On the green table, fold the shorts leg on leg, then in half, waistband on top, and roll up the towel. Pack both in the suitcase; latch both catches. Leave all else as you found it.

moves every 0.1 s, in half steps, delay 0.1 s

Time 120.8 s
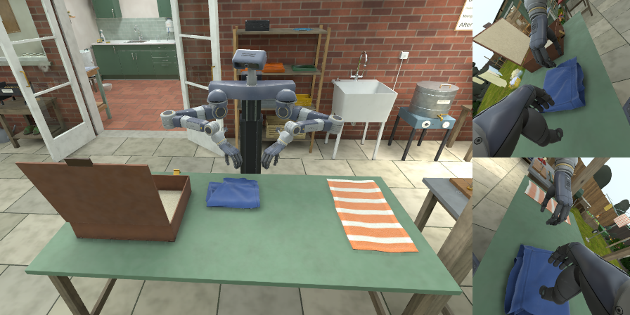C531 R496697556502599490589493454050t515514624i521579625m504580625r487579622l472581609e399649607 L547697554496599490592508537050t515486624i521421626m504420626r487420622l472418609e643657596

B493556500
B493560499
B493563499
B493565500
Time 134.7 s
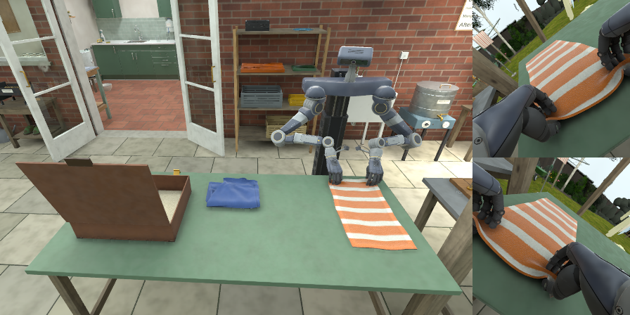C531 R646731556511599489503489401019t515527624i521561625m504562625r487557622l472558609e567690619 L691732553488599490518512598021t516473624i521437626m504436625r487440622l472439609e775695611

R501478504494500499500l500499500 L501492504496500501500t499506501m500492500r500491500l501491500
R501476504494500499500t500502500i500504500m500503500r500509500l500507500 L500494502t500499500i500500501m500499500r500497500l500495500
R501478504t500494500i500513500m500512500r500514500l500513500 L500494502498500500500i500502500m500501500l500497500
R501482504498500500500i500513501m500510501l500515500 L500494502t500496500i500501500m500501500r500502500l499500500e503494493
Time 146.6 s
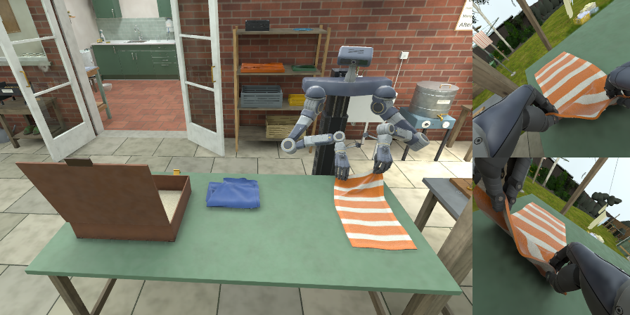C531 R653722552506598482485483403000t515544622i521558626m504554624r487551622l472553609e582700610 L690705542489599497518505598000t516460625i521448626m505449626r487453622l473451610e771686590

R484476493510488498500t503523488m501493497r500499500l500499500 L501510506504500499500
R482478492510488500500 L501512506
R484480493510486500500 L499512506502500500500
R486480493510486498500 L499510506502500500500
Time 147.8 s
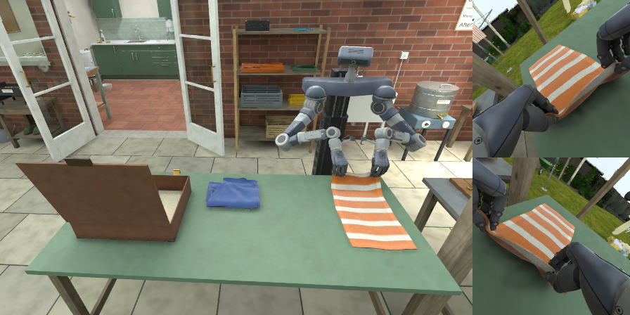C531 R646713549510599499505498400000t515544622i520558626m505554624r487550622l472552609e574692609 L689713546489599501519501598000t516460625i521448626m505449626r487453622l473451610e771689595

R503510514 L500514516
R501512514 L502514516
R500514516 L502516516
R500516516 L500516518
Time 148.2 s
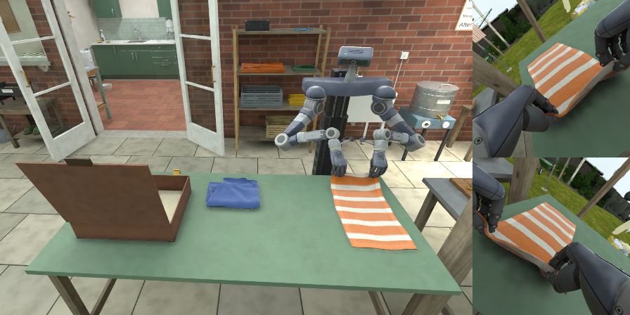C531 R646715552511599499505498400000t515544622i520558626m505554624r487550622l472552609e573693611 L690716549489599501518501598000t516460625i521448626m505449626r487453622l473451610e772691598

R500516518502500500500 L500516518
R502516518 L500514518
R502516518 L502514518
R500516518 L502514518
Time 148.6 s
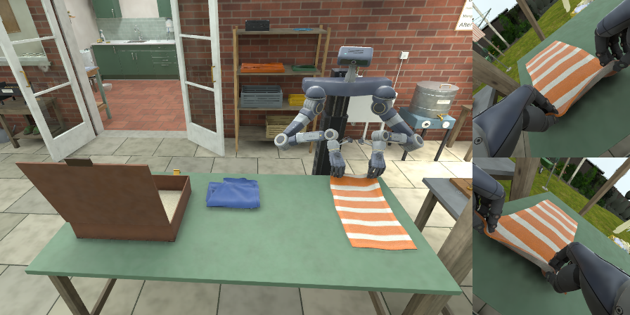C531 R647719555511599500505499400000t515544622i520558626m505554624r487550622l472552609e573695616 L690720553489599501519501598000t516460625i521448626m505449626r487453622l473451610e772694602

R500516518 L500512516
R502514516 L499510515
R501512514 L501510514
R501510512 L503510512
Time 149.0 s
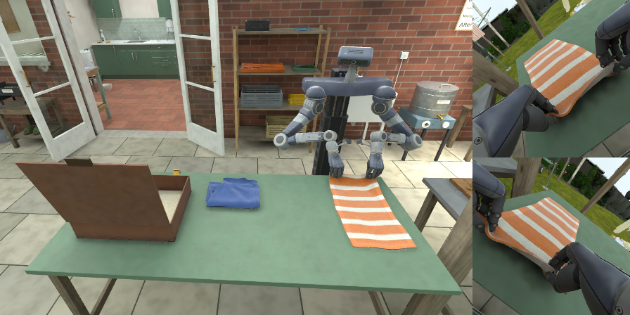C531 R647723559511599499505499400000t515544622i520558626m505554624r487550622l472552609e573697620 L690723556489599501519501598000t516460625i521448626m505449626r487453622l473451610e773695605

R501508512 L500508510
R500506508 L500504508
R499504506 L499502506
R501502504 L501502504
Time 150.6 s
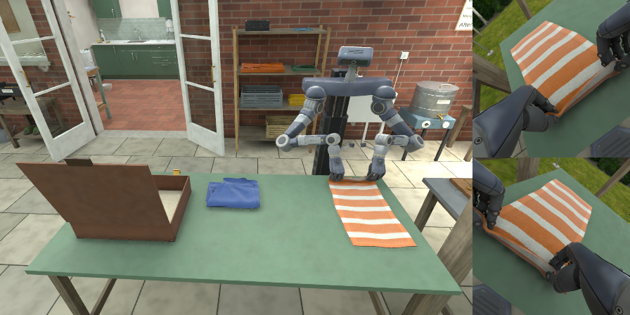C531 R646725556512596524505523403000t515544622i520558626m505554624r487550622l472552609e576695610 L691725554491596526518476595000t516459625i521448626m505449626r487453622l473451610e770692596

R497502486520500497500 L501500487520500497500
R497504488520500499500e505480468 L501502487520500499500
R499506488520500499500 L499508488520500499500
R499508486522500499500 L501510485522500499500
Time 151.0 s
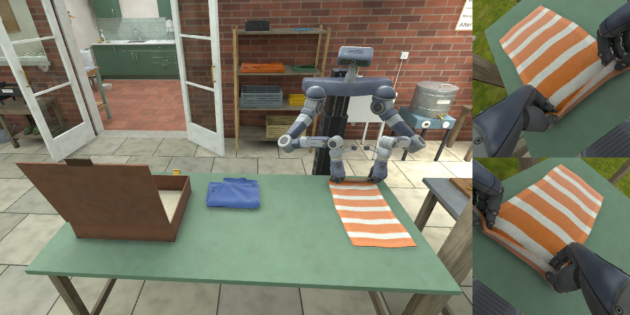C531 R646726554513591539506539408000t515544622i520558626m505554624r487550622l472552609e577691603 L691725551492591542518460590000t515459625i521448626m504449626r487453622l473451610e766689590

R499510486522500499500 L501510485522500499500
R499510488522500497500 L500512490522500497500
R498510490518500498500 L500512492518500498500
R498510492516500498500 L500510492516498498500
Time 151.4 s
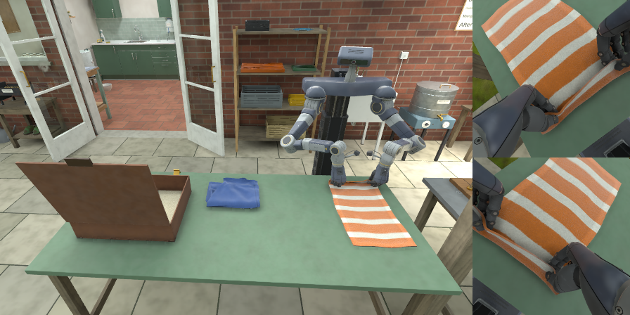C531 R646728551514582555507555416000t515544622i520558626m505554624r487550622l472552609e580689597 L691728548494582557518445582000t516459625i521448626m504449626r487453622l473451610e762687585

R499508496512500499500 L501506494512498499500
R500504498506500501500 L501504498506500501500
hold
hold
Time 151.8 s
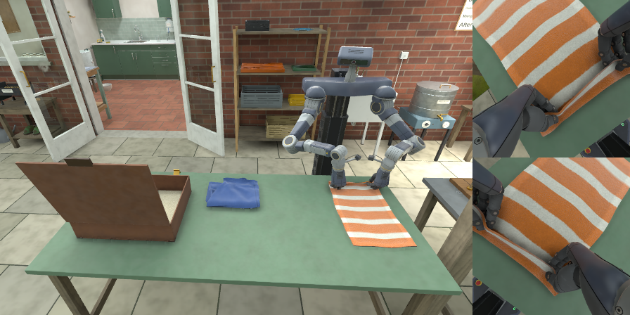C531 R646729549515577562507562422000t515544622i520558626m505554624r487550622l472552609e582688594 L691729547493576564517437576000t516459625i521448626m504449626r487453622l473451610e760686582

R499500502500500500500
hold
hold
hold
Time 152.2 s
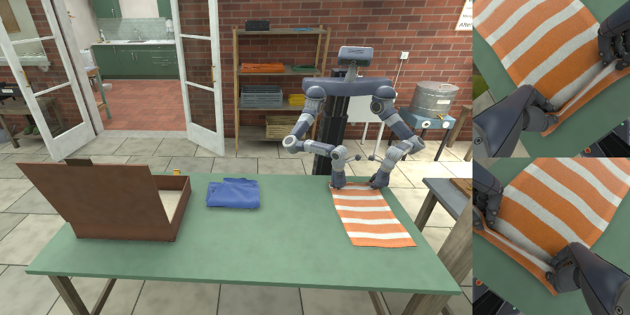C531 R646730549515577563507562422000t515544622i520558626m505554624r487550622l472552609e582688594 L691729547493576564517437576000t516459625i521448626m504449626r487453622l473451610e760686582

R500500500486500501500t503521490i500483493m500495498l500501500 L500500498487500499500t503469485i498518492m501509495r500499500l500499500
R501500498474502502500t502510496i500489496m500499499r500504500l500504500 L497502495473500500500t501481492i499510496m500504497r500497500l499496500e516504515
R501498498472502502500t500497501i501497499m500503501r500507500l500505500 L497500497469502501500t500499498i500496500m500496499r501495499l499493500
R500498498474500502500t499491503i500501500m500505501r500507500l500508500 L500498498472502502500t499502499i500498499r500493500
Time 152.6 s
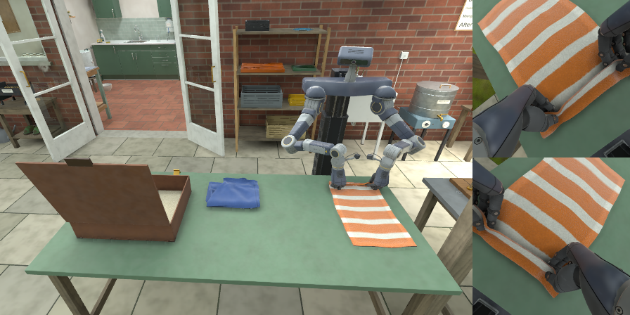C531 R646730548514584552506552415000t516543622i521558626m504554624r487552622l472554609e581689597 L690730546493584554517448583000t515459625i522447626m504448626r487451622l472449609e762687584

R500500498474500502500t499489503m500505501r500506500 L500500498476500502500t499508500i499493499m501492500r500491500l500491500
R501500498476500502500t500489502i500503499m500505500r500505500l500506500e487508522 L500500498476500502500t500506500i499497498m501495500r500494500l500495500
R502500500476500502500t500495500 L500500498476500502500t500509500i499493499m500493501r500493500l500494500
R500500500476500502500i500503500m500504501r500503500l501503500 L500500500476500502500t500504500i500496500m500493501r500495500l500495500
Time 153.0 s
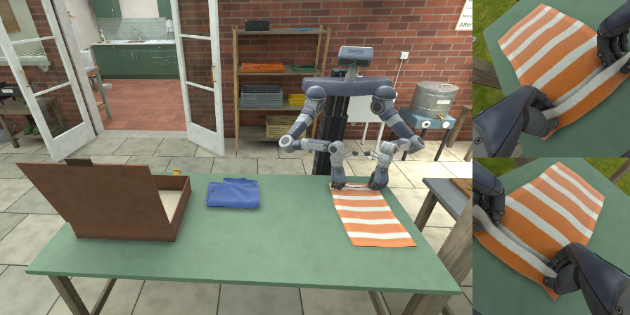C531 R646730547513593535505535406012t515532625i521559625m504559625r487559622l472562609e578692602 L690730544493593536518465592009t515465624i521441625m504442625r488443621l472440609e765690589

R500500500476500502500m499505501r500503500l501503500 L500500500476500502500t500503500m500492501r500495500
R500500498476500502500t500498500i500503501m499506501r500505500l500503500 L500500500476500502500t500502500i500498500m500492500r500495500l501496500e512508524
R501500498476500502500i500502500m499506500 L500500500476500502500i500498500m500493500
R502500500476500502500t500496500i500504500m500507500r500504500l500503500 L500500498476500502500t500503500i500497500m500493500r500496500l500496500
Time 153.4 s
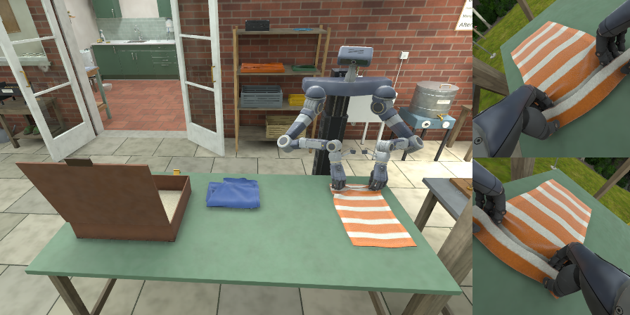C531 R645730546512598517505516401017t515531624i521563626m504564625r487564622l473565609e577695609 L690730543492598518519484597018t515469624i521437625m504435625r488437621l472435610e768692595

R500500500476500502500 L498500500476500503500
R498498500474500502500l500502500 L498498500474500502500m499497501
R499498504470500503500m500500501e493514541 L501498504469500501500m500502501
R502496508468500503500m500497500 L502496508468500503500t500498500m500499500r500503500l500502500
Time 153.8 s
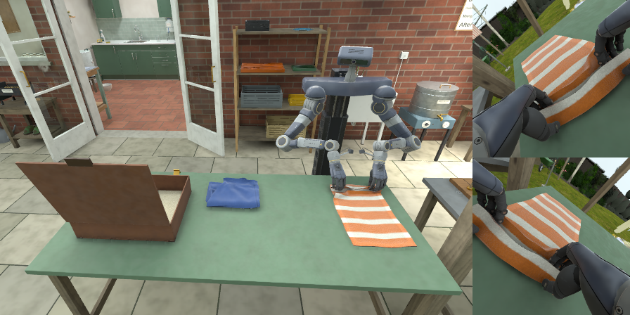C531 R645730544510599497505496400025t515528624i521566626m504570625r487567622l472568609e576698616 L690731542490600498519504598025t515472624i521435625m504429625r488434621l472432610e769696602

R502494510467500501500 L500494508468500503500t501494499i500502500m500500499l500503500e511514547
R500494508467500501500m500497500 L500494508467500501500t501491498i500504499m500500499
R500496508468500503500 L502496508467500501500
R500496508468500503500 L502498508467500501500
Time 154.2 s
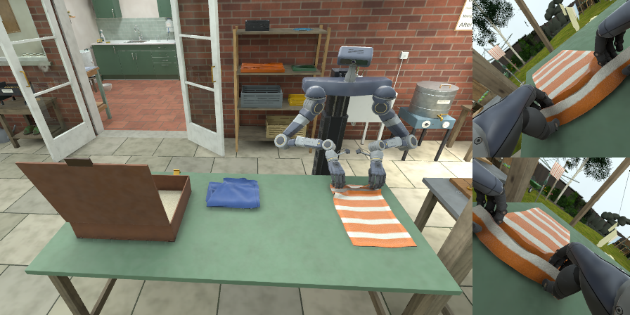C531 R645729545508596472505472404024t515528624i521566626m504566625r487567622l472568609e575701628 L690729542488596474519528594017t516465623i521437625m504430625r488436621l472434610e772699613

R500498508467500501500 L500496508467500501500t500499500
R500498508467500501500 L502496508468500503500t500501500i500499500
R500498508468500503500 L502498508468500503500r500501500
R500498508470500503500 L500498508469500501500t499502501i500499501
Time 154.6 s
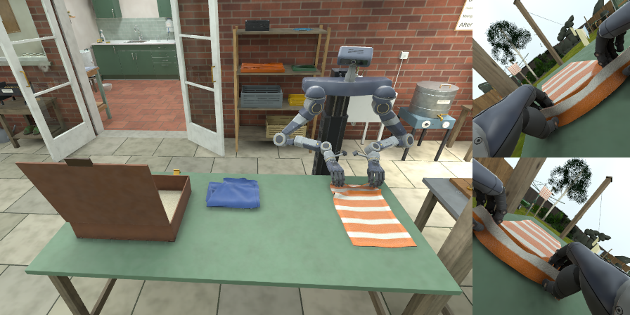C531 R646728546507586449506449414023t515528624i521566626m504566626r487567622l472568609e575702638 L690729543486586451518551584014t516464623i521438624m504430624r488437621l472435610e773701623

R501498506480498503500 L499498506480500501500t499502501i500499501
hold
Ll500501500
Lr500501500
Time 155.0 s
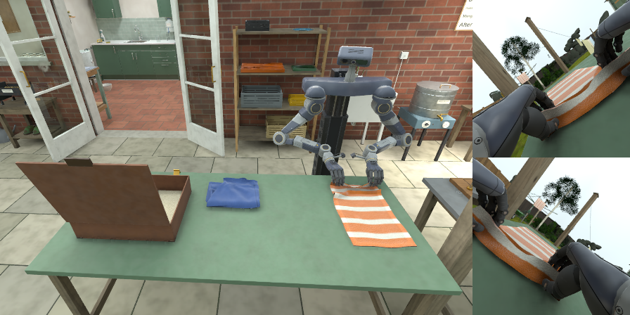C531 R646728546506579440507439421023t515528624i521566626m504566626r487567622l472568609e575702642 L690728544486579441517561578017t515466623i521437625m504430624r488437621l472435610e773702628

Lt500502501m500500501
hold
R499498502502502500500t500501500i500498500m500499500r500496500l500496500 L500498502502500500500t500499500i500501500m500501501l501501500
R498498500506502499500t501506499i500496499m500498499r500493500l500493500 L502496500506500499500t500496499i500502500m500502500
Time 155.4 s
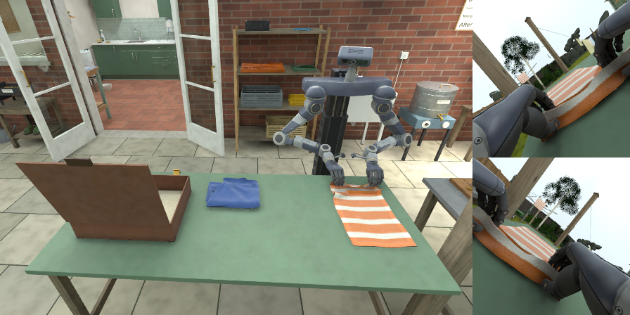C531 R646728546506580440507439421023t515528624i521566626m504566626r487567622l472568609e575702642 L690728543486580441517560578019t515467624i521437625m504430625r488438621l472436610e773702628

R500496498510500500500t501511497i500493498m500496498 L501496498510500500500t501493498i500504499m500503499r500501500l500502500
R499494496512500499500t502518495i500491497m500494498r500495500 L500496498512500499500t501490497i500506499m500504499
R500492498512500499500t502521492i499489496m501494498 L500494498512500499500t501488496i500507498m500504499
R500492498512500499500t502519492i499490497m501494499l500499500 L500492498512500499500t501486495i500508498m500504499r500501500
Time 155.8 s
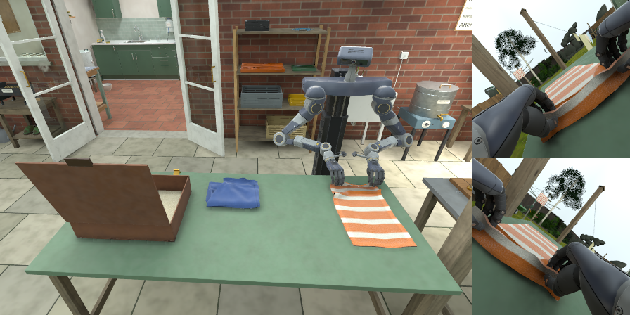C531 R646728546506583445506445417008t516538622i521559624m504562624r487560622l472561609e575702640 L690728543486584447517555582009t516461622i521440624m504433625r488439621l472437610e773702626

R500494498514500499500t502518492i499489497m500495499r500498500l500498500 L501494498514500499500t502483492i499510496m500505498r500502500l500501500
R500496500516500498500t502518492i500488496m500496499e506504488 L500496500516500498500t502481491i499511495m500505498l500502500
R500498500516500498500t502519491i500486495m500495498r500497500l500497500 L500498500516500498500t502480490i499513495m500505498r500502500
R498498500518500500500t502520491r500497500l500497500 L502498500518500498500
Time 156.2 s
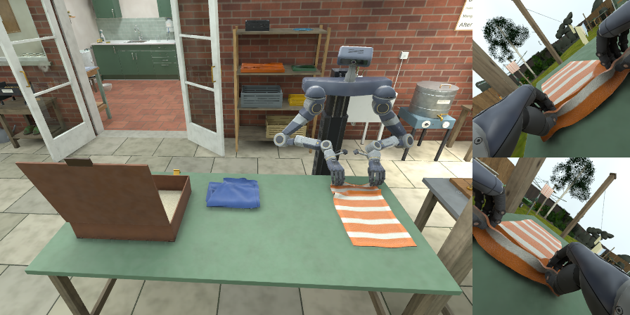C531 R645727546507590456506456410000t516543621i521559624m504557623r487557622l472559609e576703638 L690727543487590458518544588001t516456621i520441624m504439623r488441621l472439610e772702623

R500498500518500500500i499485495m500495499 L502498500518500500500t503480490i500514495
R500498500518500498500m500495499r500498500l500498500 L500498500518500500500m500503500r500501500l501501500
R500498502518500498500t502520490i498484494m500494498 L500498502518500498500i499515495
Rt502522490i498484494m500494498r500498500l500498500 Lt502479490r500501500l500502500
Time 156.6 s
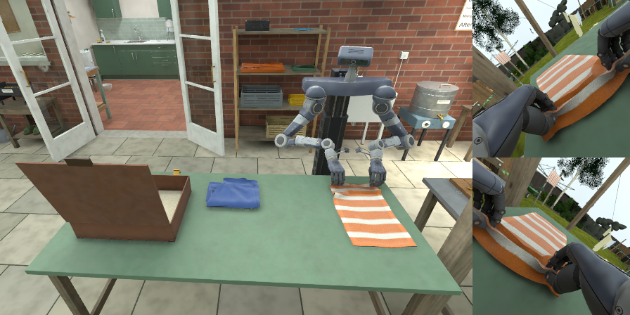C531 R645727546509595470505469405000t517543622i522558625m504556624r487554622l472556609e577703633 L690727543488595471518530593000t516455621i521441624m504440623r488442621l472440610e771701618

Rt502522489i499483494 L500498502502500500500m500504499r500501500
R499498502500500500500m501494498l501498500 Lt503478489i500516494r500502500l500502500
Rt503523488i500482493m501493497r500498500 Lt503478489m500504499
Rl500498500 Lt503477489
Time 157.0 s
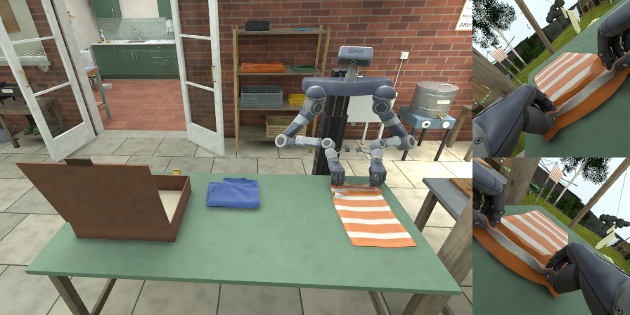C531 R645727546509596473506472404000t517542622i522557625m504555624r487553622l472554609e577703631 L690727543488596474519528594000t516456622i521442625m504441624r488444621l472442610e771701616

Rt502524488 Lm501505498
R501498504502500500500l500499500 L499498504504500499500i498517493r500501500l500501500
R502496508506500501500 L500496508506500501500t502477488
R500494510510500500500 L501492512510500500500i498518493r500501500
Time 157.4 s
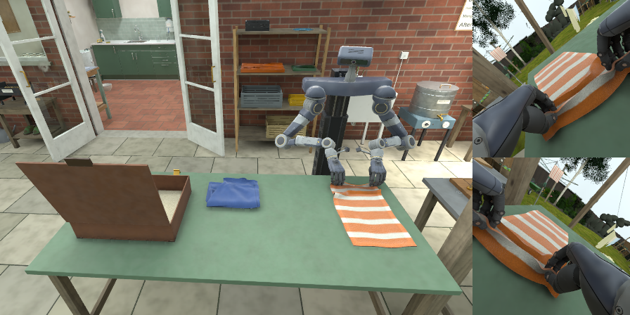C531 R645727546509596474505473404000t517543622i523557625m504555624r487551622l472553609e577703631 L690727544488596476519526595000t516455622i521441625m504441624r488445621l472443610e771701615

R499492513514500499500 L504492516514500499500t503477488
R500490516516500498500 L502492518514500499500
R502492518516500498500 L503492520514500499500m500505498l500501500
R502494518514500499500 L501492520514500499500
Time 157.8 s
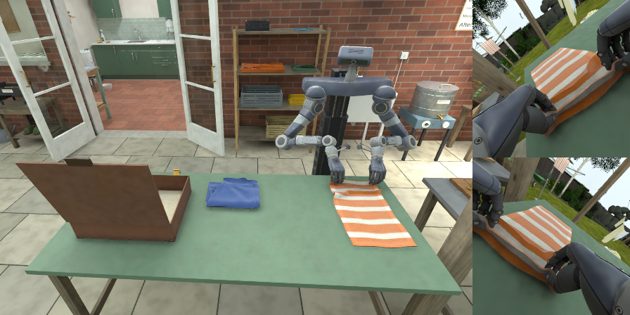C531 R645725549510598483505483402000t517543622i523557625m504555624r487551622l472553609e578703628 L690725547489598484519518597000t515455622i520442625m505441624r488446621l472443610e770700613

R500496518513500501500 L501494520514500499500
R500498518510500500500 L501498520510500500500m500505498r500501500
R500498518508500500500 L501500520508500498500
R501498520506500501500 L501498520508500498500
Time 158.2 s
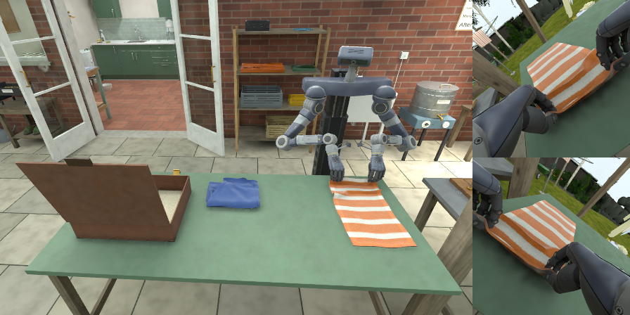C531 R646725554510599493505493400000t517543622i523557625m504554624r487551622l472553609e578703626 L691725552489599495519507598000t515455622i520442625m504441624r488446621l472444610e770700611

R501498522506500499500 L501498520506500501500
R501500520506500499500 L503500520506500501500
R500500518506500501500 L502500518506500499500
R501498514 L501498512504500499500
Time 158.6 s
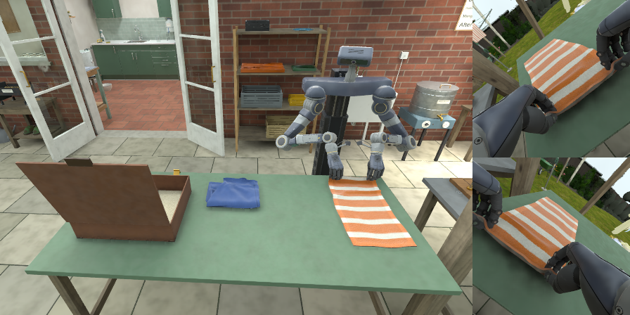C531 R646725558510599498505497400000t517543622i523557625m504554624r487551622l472553609e578703627 L691725556490599500519502598000t515455622i520442625m504442624r488446621l472444610e770701612

R500498508502500500500 L500498508
hold
R500500502
L500500502
hold
L500500500502500500500
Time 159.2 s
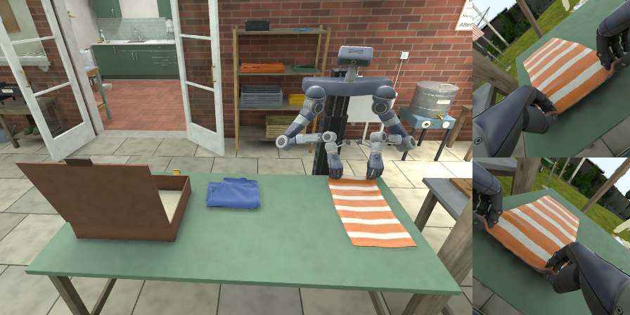C531 R646724559510599500505499400000t517543622i523557625m504554624r487551622l472553609e578703627 L691724557490599501519501598000t515455622i520442625m504442624r488446621l472444610e770701612

R500498498504500499500 L500500498506500499500
R499498494510500500500 L501498496510500500500
R500500490516500500500 L500498490514500499500
R499500488520500499500 L499498486520500499500
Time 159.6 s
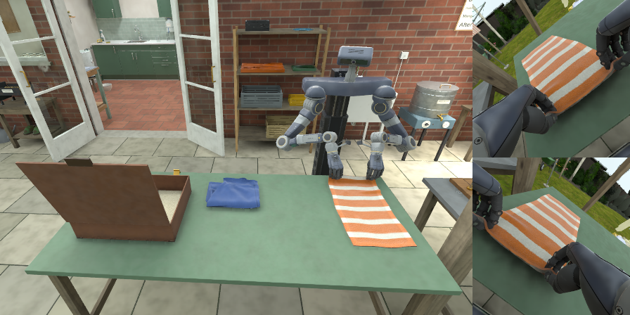C531 R646724559511599503505503400000t517543622i523557625m504554624r487551622l472553609e579703625 L691724557490599506519496598000t515455622i520442625m504442624r488446621l472444610e769701610

R499498486524500498500 L501498485524500498500
R498498484526500498500 L500498484524500498500
R498498484524500498500 L498498484524500498500
R501498485522500497500e500478455 L499500486522500499500
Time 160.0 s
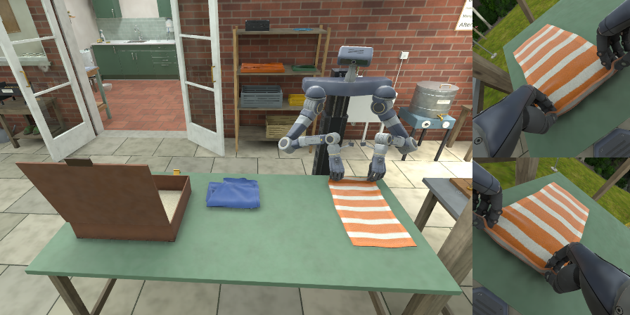C531 R646724556512597522505521402000t517543622i523557625m504554624r487551622l472553609e581701614 L691724554491597523519479596000t515455622i520442625m504442624r488446621l472444610e765698601

R501500485520500497500 L498502484520500497500
R498504484518500500500 L500504484520500497500
R498508484520500499500 L500508482520500499500
R498510484520500497500 L498510482518500500500
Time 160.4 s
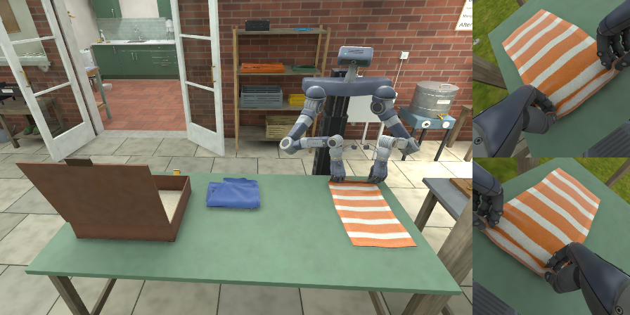C531 R646725553513592537506537407000t516543622i523557625m504554624r487551622l472553609e581697605 L691725550493592539518463591000t515455622i520442625m504442624r488446621l472444610e762695593

R498510484516500498500 L500510482516500498500
R499508486514500499500 L499510486514500499500e490484476
R500506492510500500500 L500506490510500500500
R501504496t502523489m500494498 L501504494502500500500t503480490i500515494m500503499
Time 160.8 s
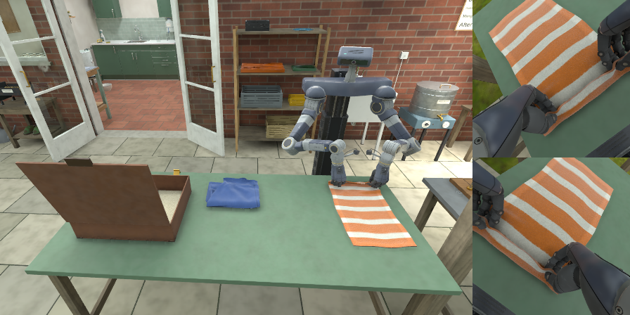C531 R645727549514586550506549413000t516543622i523557625m504554624r487551622l472553609e583694600 L690727547493586551518451585000t515455622i520442625m504442623r488446621l472444610e760692588

R501502498488500501500t501515494i497489496m500496499r500502500l500502500 L500502498488498501500t502486494i500512496m500502500
R500500500474500502500t499501500i498497499m500502501r500506500l500505500 L500500502476500502500t502488495i500511497m500501500
R500498502470500503500t499493502i498502500m500505501r500507500l500507500 L500498502470500503500t501494498i500508498m500501500r500498500l500498500
R500498500470500503500t499489502i500504500m500507501r500508500 L498498500470500503500t500505500i500501499m500499500r500494500l500494500
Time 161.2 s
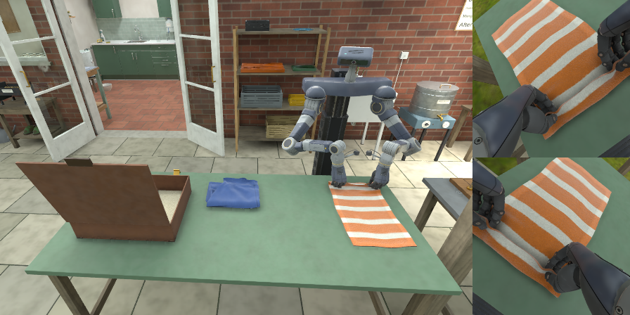C531 R646728548513589543506543410000t516542623i521557626m504554625r487553622l473555609e583695602 L690728545493589545518457589000t515456623i521442626m504441624r488446621l472444610e761693589

R500500500472500502500t500489502i500504500m500506501r500506500l500506500 L498498499472500502500t500511501i500497499m500498501r500492500
R500500500471500501500t500492501i500505500m500505500r500506500l500506500e492514535 L500498498471500501500t500513501i500495499m500496501r500493500l500494500
R502498500471500501500l500505500 L500498500471500501500t500512501i500494500m500496501r500495500l500495500
R500498500472500502500t500497500i500504500m500503500r500504500l500505500 L500498502472500502500i500494501m500495501r500495500l500494500e512512534
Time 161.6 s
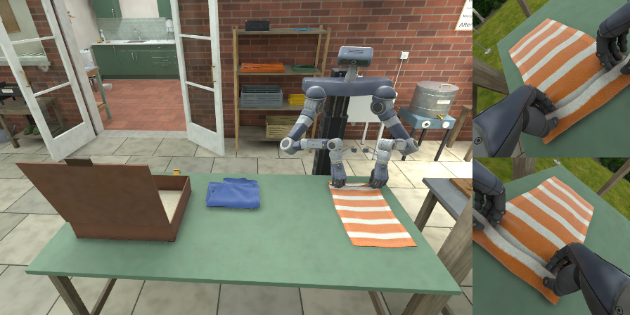C531 R646728547512597522506521402016t515531625i521561625m504562626r487562622l472562609e581699610 L690728544492597523518478596010t515465624i521440625m504440625r488439621l472438610e763697597

R500498502472500502500 L500498502472500502500m500497500
R502498501472500502500t500496500i500504500m500504500r500504500l500505500 L498498500472500502500t500503500i500496500m500496500r500495500l500495500
R502500500474500502500 L498502500474500502500
R500504500474500502500t500496500i500504500m500504500r500504500l500504500 L500504500476500502500t500504501i500496500m500495500r500496500l500495500
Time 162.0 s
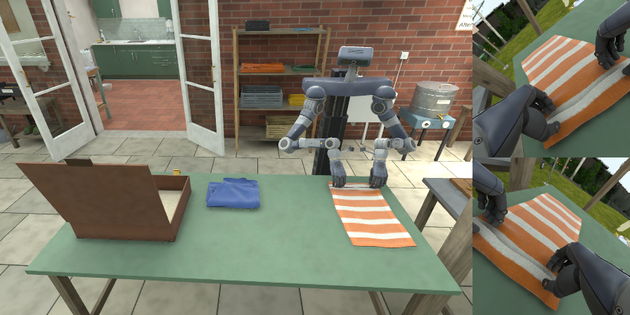C531 R646728546510599500505500400022t515528625i521566625m504565626r487566622l472568609e581703619 L690728543490599502519500598023t515472624i521434626m504435625r488434621l472432610e765701605

R500504500476500502500t500497500i500503500m500503500r500503500l500503500 L500504500476500502500
R500502500476500502500t500496500i500504500m500504500r500504500l500504500 L500504500474500502500t500505500i500495500m500495500r500496500l500495500
R500504502474500502500t500496500i500503500m500504500r500504500l500504500 L500504502474500502500i500497500
R500504502478500501500 L499502502478500501500
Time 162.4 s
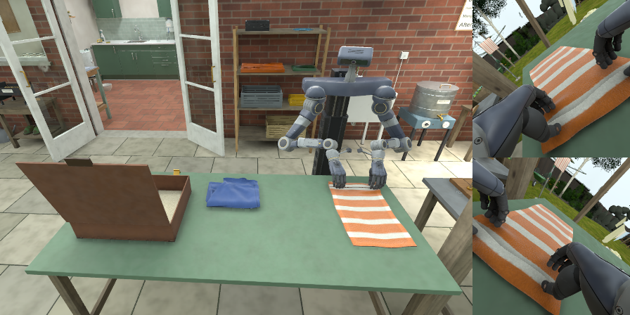C531 R646728544509598481505481402031t515524625i521570625m504570625r487570622l472572609e582706629 L690729542489598482519520596031t515476625i521430625m504430625r488430621l472427610e766704615

R500502502488500501500m500501500l500501500
hold
L502502500500500500500
hold
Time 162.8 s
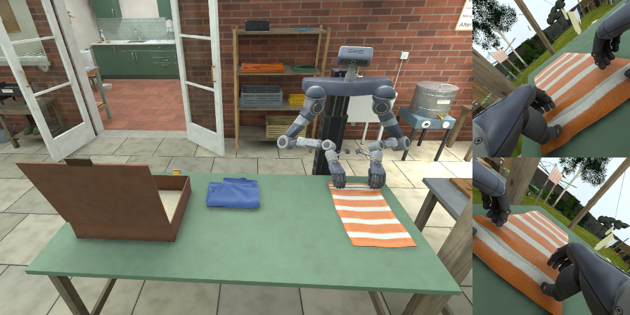C531 R646729544508595471506470405036t515522625i521572625m504572625r487573622l472575609e582707634 L689729541488595473519529594036t515479624i521428625m504428625r488428621l472425610e767705620

hold
R500494502 L500496502
R500490500 L500490502
R500488500 L500488500
